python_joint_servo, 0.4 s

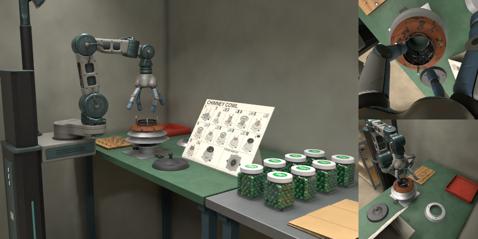R joints 69 -58 -14 117 0 77 65, 372 -206 228, 0 0 -100, 23 -97 0, 65, tips 0 -44 164, 116 0 145, 0 41 163, -116 0 144. Torso joints 583. Base. Camera -610 -1707 437, 61 78 -15, 78 -62 -1
arm.servo_j([1.208, -1.010, -0.246, 2.038, 0.005, 1.351, 1.138])
arm.gripper.move(0.065)
arm.move_thumb(0.000, -0.044, 0.164)
arm.move_index(0.116, 0.000, 0.145)
arm.move_middle(0.000, 0.041, 0.163)
arm.move_ring(-0.116, 0.000, 0.144)
torso.move(0.583)
base.move(0.000, 0.000, 0.000)

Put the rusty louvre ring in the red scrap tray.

arm.servo_j([1.207, -1.010, -0.246, 2.038, 0.005, 1.351, 1.138])
arm.gripper.move(0.160)
arm.move_thumb(0.000, -0.093, 0.158)
arm.move_index(0.094, 0.000, 0.157)
arm.move_middle(0.000, 0.094, 0.157)
arm.move_ring(-0.094, 0.000, 0.157)
